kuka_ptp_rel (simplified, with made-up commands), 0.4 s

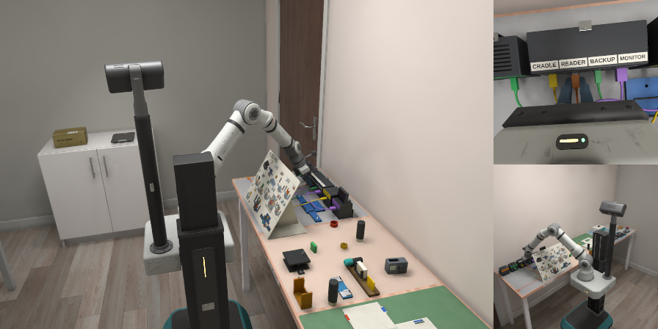R joints 64 42 94 -29 24 51, 316 -612 53, -1 -43 -90, -100 0 1, 14. Torso joints 453. Base. Camera -1306 59 900, 90 -19 -39, -22 -98 -3

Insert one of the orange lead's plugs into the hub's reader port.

PTP_REL {A1 0.40, A2 1.25, A3 -1.48, A4 -3.00, A5 -1.01, A6 2.44}
GRIP(0.1)
